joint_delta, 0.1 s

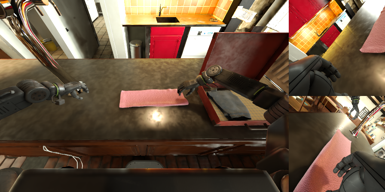R joints 74 56 -88 76 128 -65 -83, 528 -258 64, 0 11 -99, 3 99 11, 37, tips 12 15 105, 18 64 106, 3 64 105, -11 64 102, -23 66 91. L joints 63 91 -75 120 77 -32 9, 467 342 134, 16 -7 -98, -90 41 -17, 32, tips 13 -17 105, 17 -62 105, 3 -62 105, -10 -62 102, -23 -64 92. Torso joints 853. Base. Head 0 52. Camera 128 0 556, 62 0 -79, 0 -100 0

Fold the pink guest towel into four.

R498495501490502494491499t500500500i500501500m500501500r500499500l500500500 L500499500499500500500499t500501500i500500500m500499500l500500500 B500500500
